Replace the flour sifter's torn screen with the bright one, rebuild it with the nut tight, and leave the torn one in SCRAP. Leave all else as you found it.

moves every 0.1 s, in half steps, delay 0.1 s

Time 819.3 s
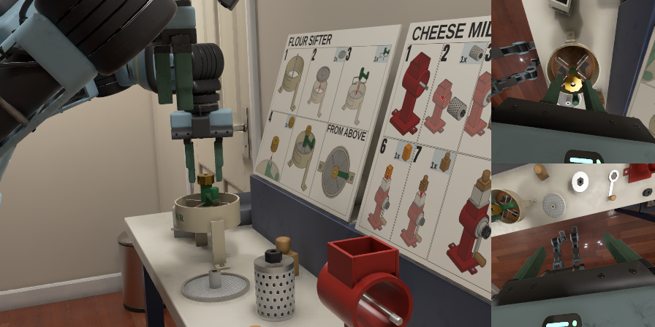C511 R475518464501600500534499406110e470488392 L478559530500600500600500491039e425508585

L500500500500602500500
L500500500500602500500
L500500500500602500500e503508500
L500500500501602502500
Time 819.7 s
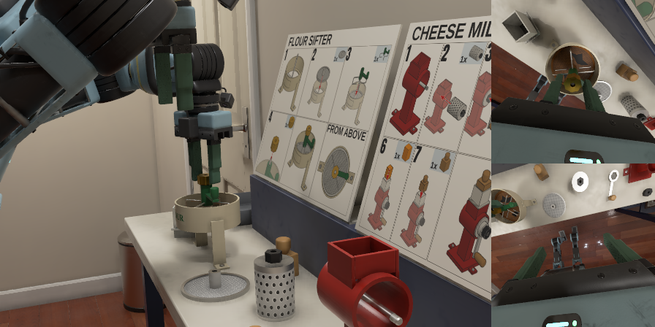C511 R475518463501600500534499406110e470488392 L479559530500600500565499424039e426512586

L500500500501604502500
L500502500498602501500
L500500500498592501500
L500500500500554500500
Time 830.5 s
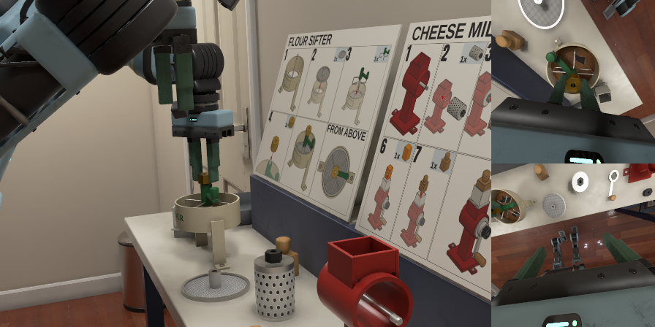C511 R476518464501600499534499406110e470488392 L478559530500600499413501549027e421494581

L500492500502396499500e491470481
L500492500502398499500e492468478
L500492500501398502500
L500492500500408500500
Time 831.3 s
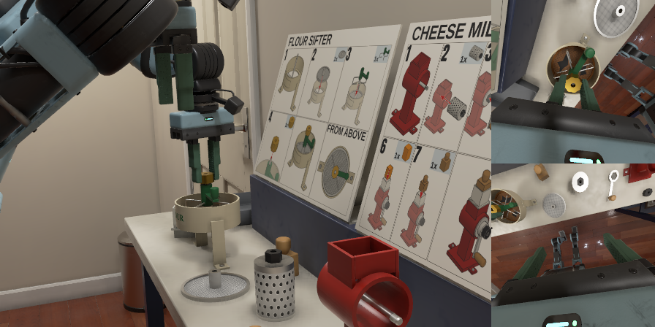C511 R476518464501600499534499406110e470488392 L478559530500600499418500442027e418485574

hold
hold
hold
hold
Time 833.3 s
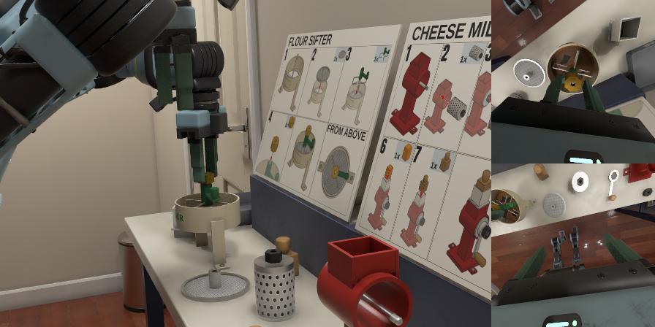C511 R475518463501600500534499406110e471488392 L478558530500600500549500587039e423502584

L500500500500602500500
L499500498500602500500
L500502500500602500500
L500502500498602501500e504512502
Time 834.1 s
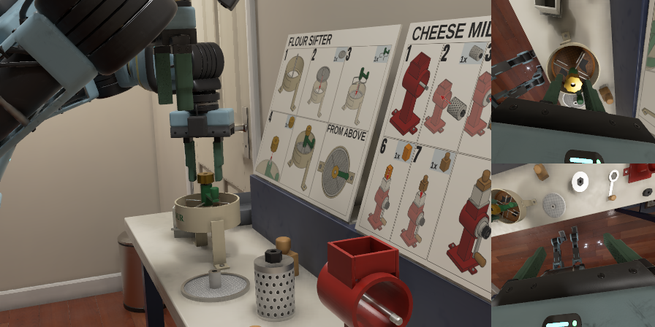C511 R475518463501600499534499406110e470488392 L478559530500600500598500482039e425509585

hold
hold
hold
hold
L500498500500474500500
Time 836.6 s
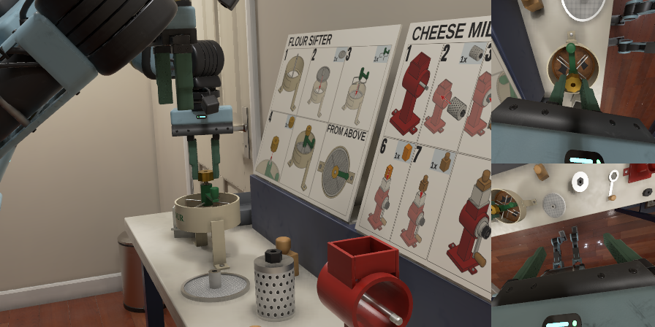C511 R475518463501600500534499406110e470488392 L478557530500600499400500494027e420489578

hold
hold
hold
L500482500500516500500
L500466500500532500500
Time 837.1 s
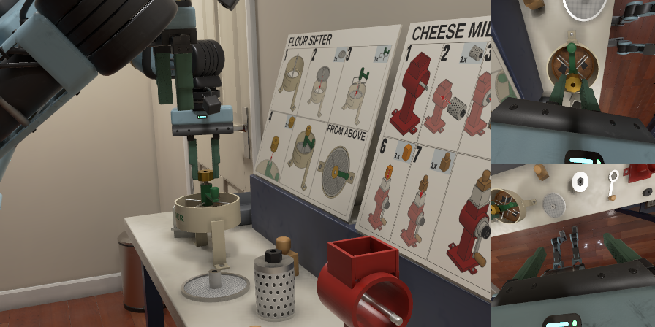C511 R475518464501600500534499406110e471488392 L478557530500600500400500495027e420489577

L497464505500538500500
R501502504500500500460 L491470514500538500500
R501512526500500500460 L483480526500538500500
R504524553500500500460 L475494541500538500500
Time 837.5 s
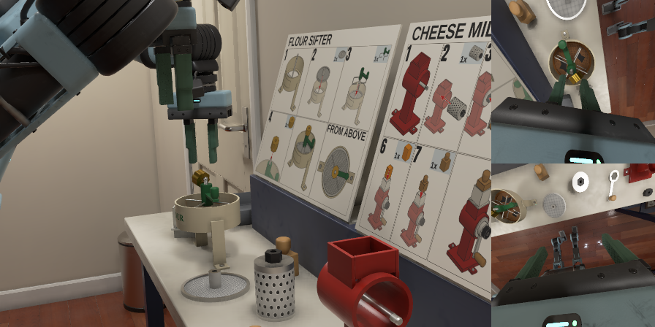C511 R476519464501600500534499406097e471488392 L477550532500600500403500523024e418488579

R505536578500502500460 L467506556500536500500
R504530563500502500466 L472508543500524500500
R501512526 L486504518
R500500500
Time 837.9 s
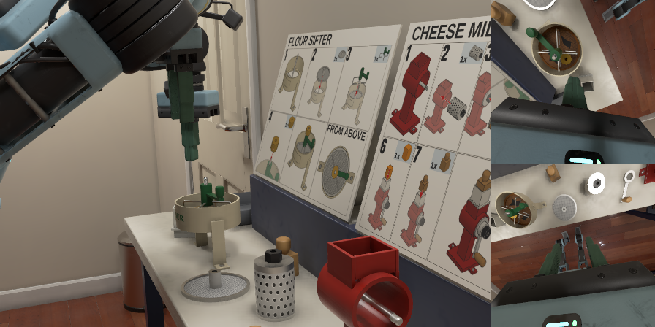C511 R476525478501600499533499406042e474489403 L471551541501600500410501544000e411490588

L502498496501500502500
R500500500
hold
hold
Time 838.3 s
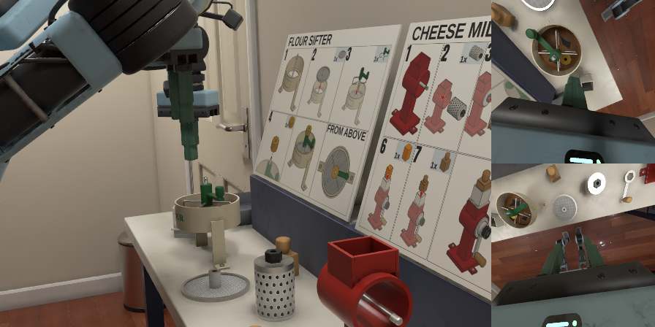C511 R476525477501600500533499406042e474489403 L471551541500600500410500544000e411490588

hold
L494500508500514500539
L489500521500530500500
L484502530500534500500
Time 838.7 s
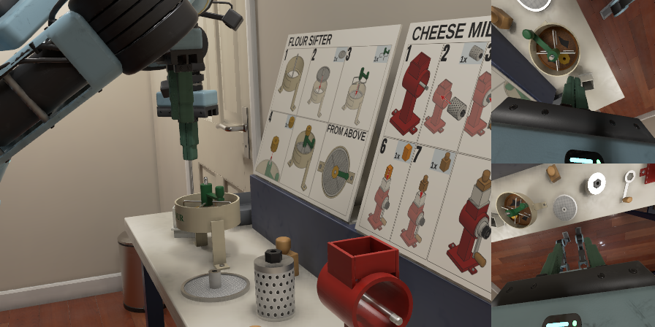C511 R476525477501600500533499406042e474489403 L470551542500600500414500551007e411491589

R500502506 L478502535500534500500
R501512526 L475502541500534500500
R503524548 L474502547498536501500
R505534573 L473502551498536501500
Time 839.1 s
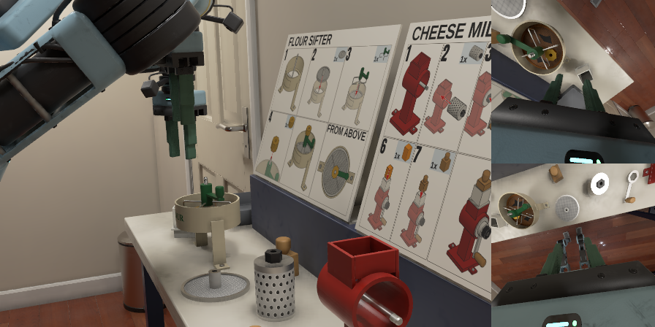C511 R476527481501600500533500406042e475489405 L465551550500600500431500572039e405494596

R507542590e509506580 L471502549500534500500
R507544595 L471502546501534502500
R505544594 L471502546501534502500
R505546597 L473502548500534500500
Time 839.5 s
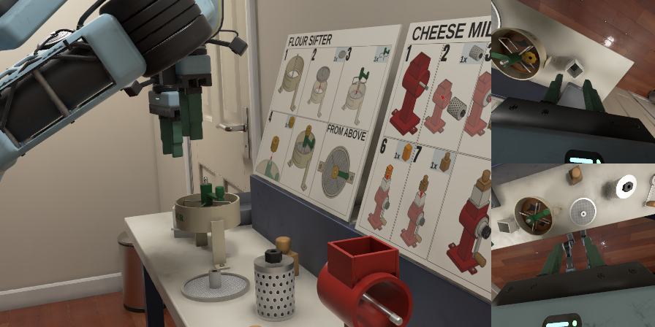C511 R478535500500600499533499406042e477491423 L459551561500600500452500588039e397498604

R505546597503502500500 L471502549500534500500e457514524
R505546594 L471502549500534500500
R506546588e482522585 L473500548500534500500
R506542567e484520567 L474500544498534501500
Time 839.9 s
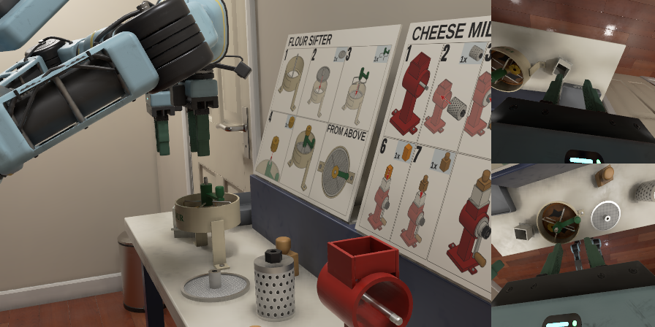C511 R478546521500600500532500405042e476497443 L453552572501600500477500597039e387502609

R504536541 L478502538500534503500
R503528519 L483502529501534502500
R501518504 L489500521500532500500
L492500512500518500500
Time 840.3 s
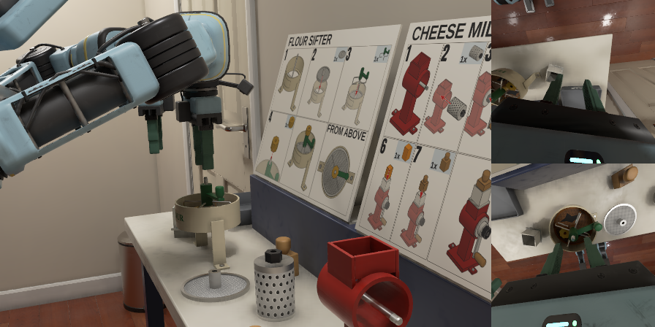C511 R479553529500600500532500405042e473501453 L448552579500600500503500600039e380506613

L497500503500506500500
L500500500
hold
hold
hold
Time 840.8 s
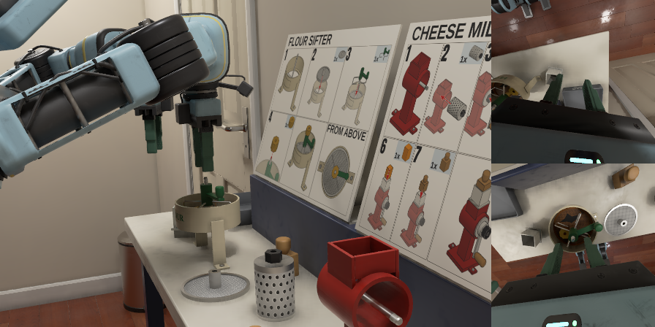C511 R479554529500600500533500405042e474502453 L448552580500600500509500600039e379507614

R500524500
R503546500
R503550500
R501540502
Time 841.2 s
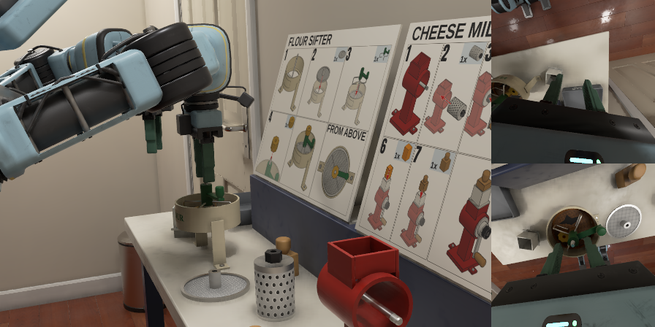C511 R479560529500600500533500405042e475504453 L448552580500600500509500600039e379507614

R500522500
hold
R500500500
R500500500500500500460
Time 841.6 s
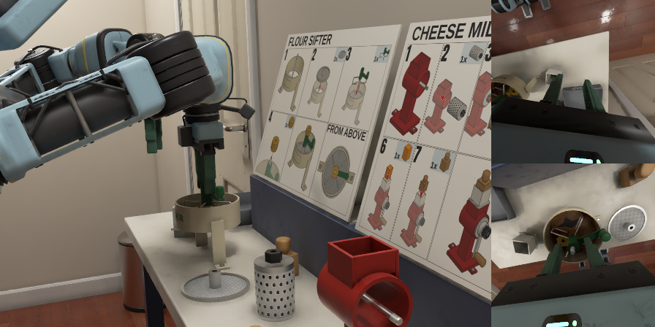C511 R479564529500600500533500405042e476507453 L448552580500600500509500600039e379507614

R500500500500500500460
R500500500500500500468
hold
R500494500
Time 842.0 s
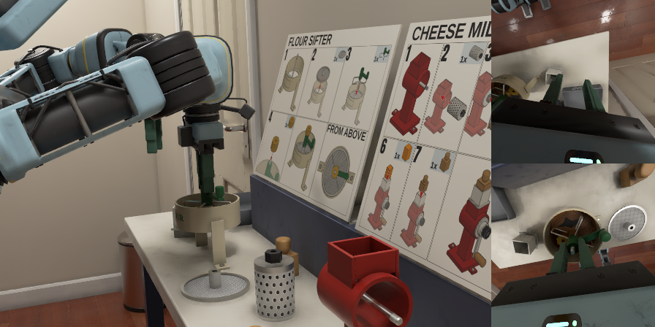C511 R479564529500600500532500405021e476507453 L448552580500600500509500600039e379507614

R500468500
R500438500
R500412500
R499404498e476452505 L502500496500502500500
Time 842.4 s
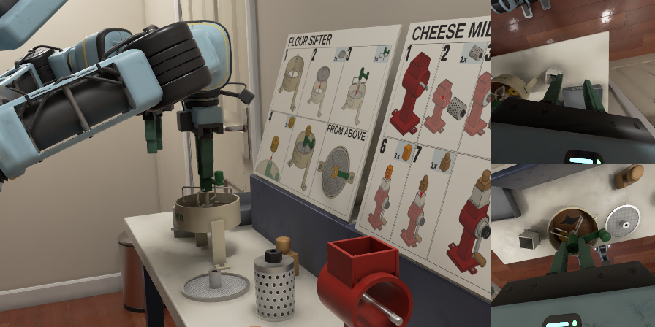C511 R479555529500600500532500405021e475504453 L448552580500600500509500600039e379507614

R502424490 L513498478500516500500
R506452476 L526498456500530500500
R513474448 L541498435500536500500
R518486423 L549498420500536500500e570474465
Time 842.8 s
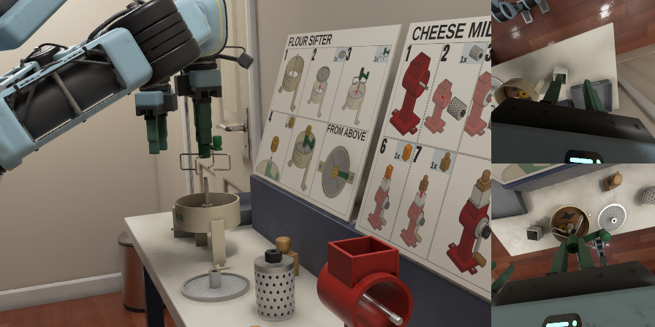C511 R480540526500600500533500405021e472496451 L451552574500600500524500597039e383506612

R522494406 L552496414500536500500e575470455
R522498401 L551496413500536500500
R522500398 L552496414499536498500
R522500398 L552496417499536498500
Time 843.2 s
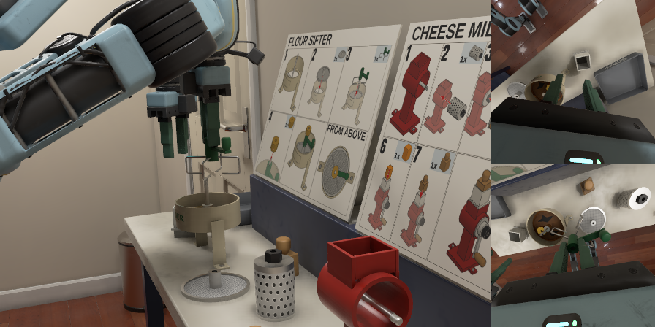C511 R485539505500600501532501405021e478494432 L463551555500600500550500587039e400501603

R522500398e505504405 L549500420500536500500
R522500398e498504406 L543502425500536500500
R522498398e495510409 L530510447500536500500
R522498398e489514409 L519516467499536498500
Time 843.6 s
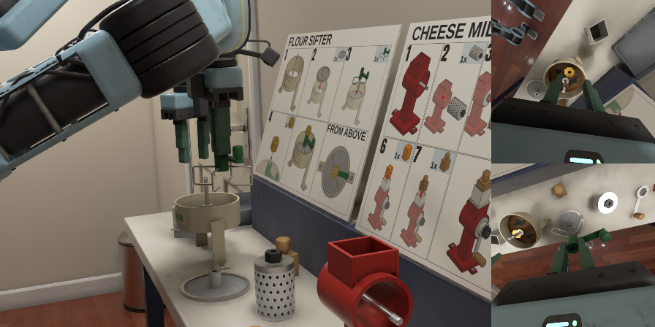C511 R490539482500600501532500405021e479496410 L473551538499600500572500569039e415500591

R524500399e484516413 L509518486499536498500
R522500398 L502514499500534500500
R522498398 L500508500500520500500
R524500397 L500504500
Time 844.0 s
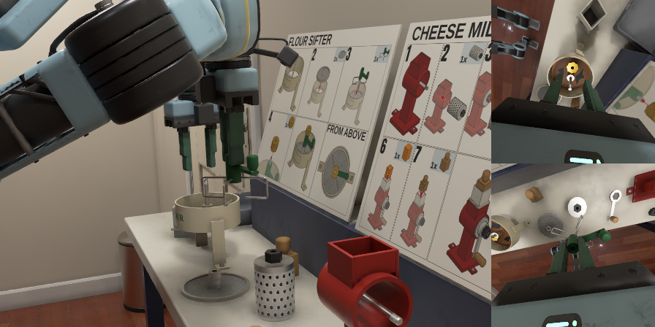C511 R495539459500600501532500405021e476500389 L475554536500600500587500549039e419502588

R524500399e468520427
R522500404
R520498416
R516500436
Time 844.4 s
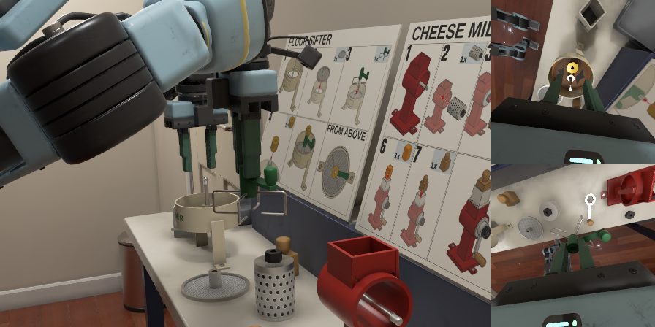C511 R500539438500600501532501405021e470506373 L475555535500600500587500548039e420503588

R508500466
R502500490
hold
hold
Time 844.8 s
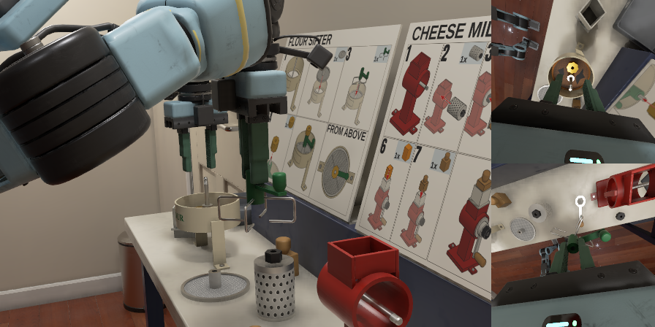C511 R502539431500600500532500405021e467508367 L475554536500600500587500549039e419503588

L499526498500504500500
L497556497500506500500
L499578498500506500500e505528509
L500584500500506500500
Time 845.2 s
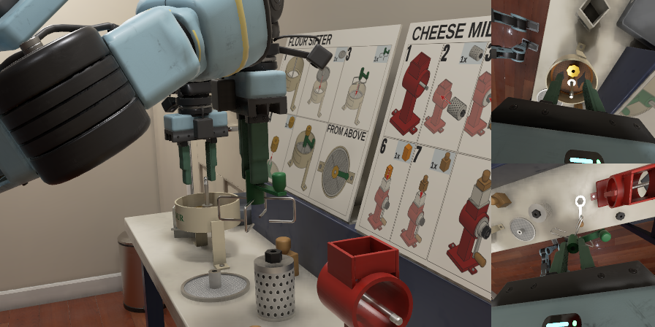C511 R502539431500600500532500405021e467508367 L475563535500600500589500546039e420506589

L500570500500506500500
L500546500500506500500
L500522500
hold
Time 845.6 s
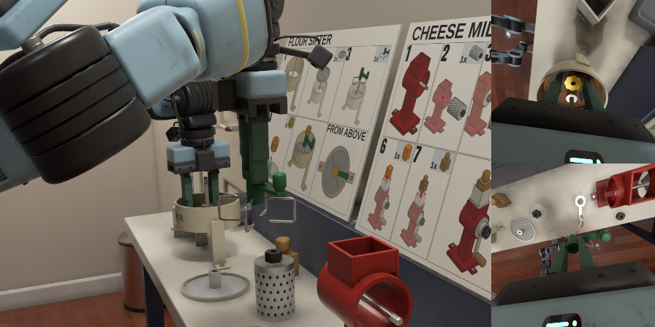C511 R502539431500600500532500405021e467508367 L475576535500600500591500542039e422512590

hold
L500500500500500500461
hold
hold
hold
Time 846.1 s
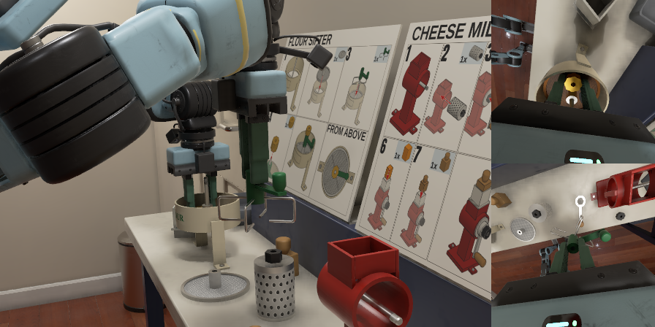C511 R502539431500600500532500405021e467508367 L475576535500600500591500542029e422512590

L500496500500502500500
L500480500500516500500
L500458500500530500500
L500436500500534500500
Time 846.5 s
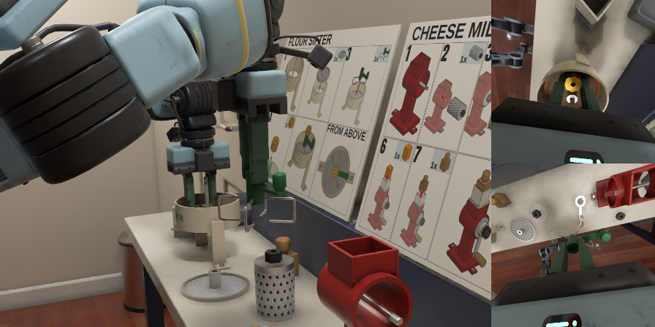C511 R502539431500600500532500405021e467508367 L475574535500600500593500537029e422512590

L500420500498534501500
L500418500498536501500
L498426501500536500500e492470494
L492444509500536500500e489474499
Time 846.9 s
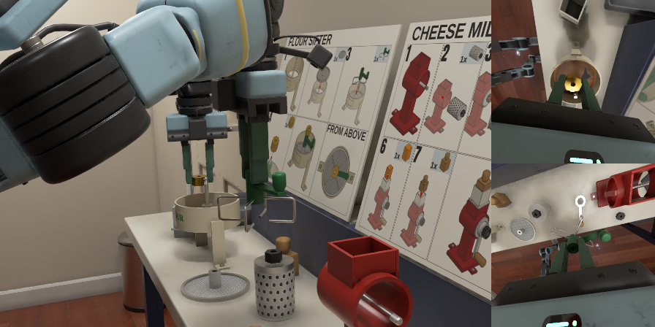C511 R502539431500600500532500405021e467508367 L475558535500600500599500511029e420506590

L487462522500536500500
L471486546500534500500
L456502568500534500500
L446514582498536501500
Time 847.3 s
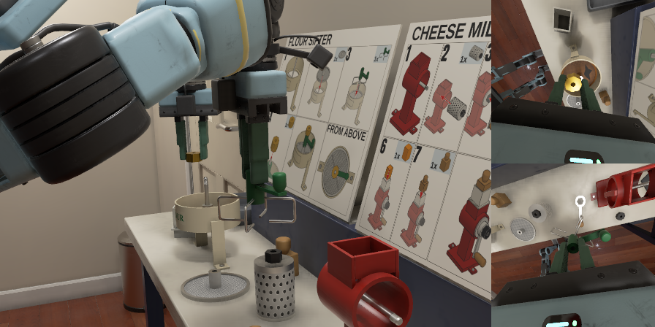C511 R502539431500600500532500405021e467508367 L471550541500600500599500483029e415504593

L440520590500536503500
L439522591501534502500e417524560
L440522590501536502500
L443526584501536502500
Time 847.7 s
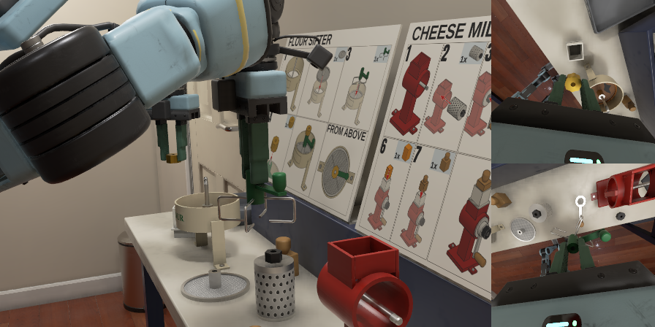C511 R502539431500600500532500405021e467508367 L459554560500600500590500457029e399510607

L447536579500536500500
L455554566500536500500
L465572552501536502500
L477590534501536502500e464536513
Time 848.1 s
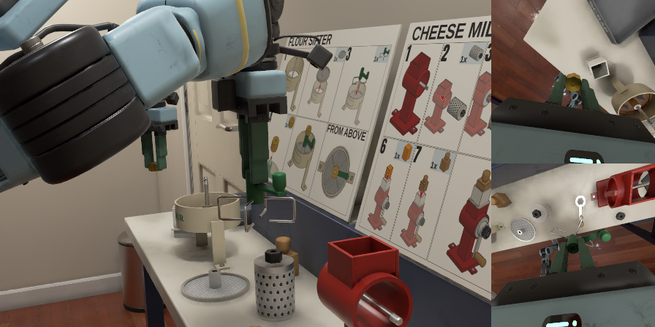C511 R502539431500600500532500405021e467508367 L448560575501600500577499437029e381519616

L486600520498534501500e477532510
L492590509500534500500
L498572504500536500500
L500546500500536500500
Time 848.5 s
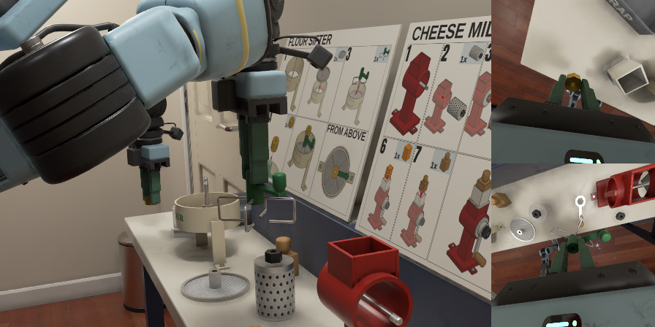C511 R502539431500600500532500405021e467508367 L443583582500600500555500416029e376526618

L502524499500534500500
L500510500500520500500
L500502500
hold
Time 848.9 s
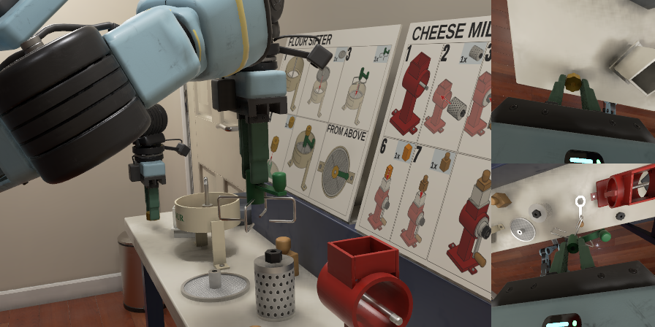C511 R502539431500600500532500405021e467508367 L444590582500600500534500406029e376529618

hold
hold
L500510500
L500520500
L500522500
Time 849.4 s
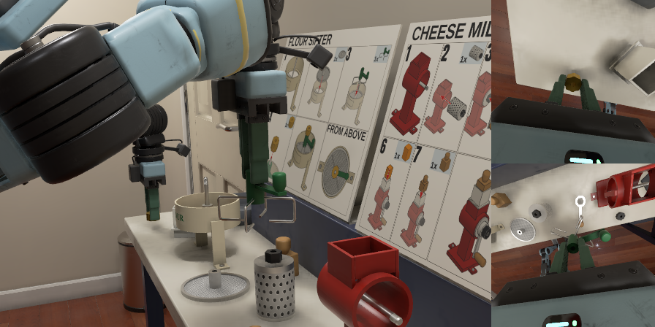C511 R502539431500600500532500405021e467508367 L444590582500600500534500406029e376529618

L500520500500500500519
hold
hold
L500500500
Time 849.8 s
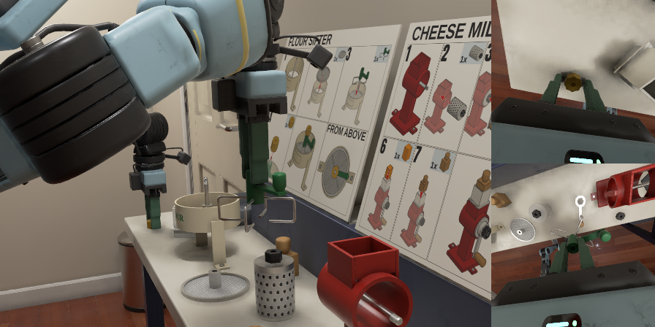C511 R502539431500600500532500405021e467508367 L444594582500600500534500406048e376531618

L500498500
L500480500
L500454500500500500494
L502426496e500470500
